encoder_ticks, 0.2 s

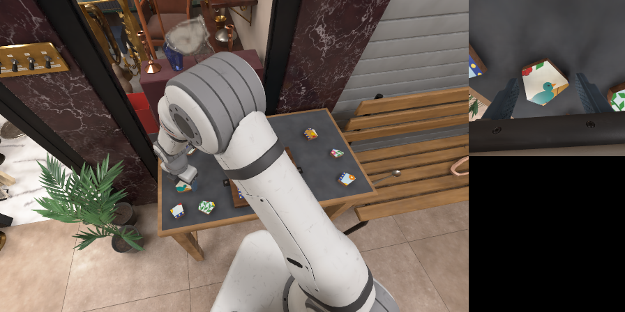R joints -72 44 106 0 30 74, 221 497 29, 0 0 -100, -3 -100 0, 71. Torso joints 501. Base. Head 26 57. Camera -13 182 739, 49 24 -84, 44 -90 0
1227,2545,3257,2045,2388,2894,71,501,0,0,2048,2348,2692

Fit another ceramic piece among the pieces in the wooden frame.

1227,2551,3256,2045,2383,2894,71,501,0,0,2048,2346,2692
